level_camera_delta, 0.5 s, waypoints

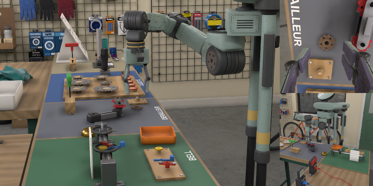R -17 376 1656, 0 100 0, -98 0 -20, 60. Base. Camera 452, 0 23 97, 100 1 0

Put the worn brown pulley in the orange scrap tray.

R500503500500498500500 B499500500
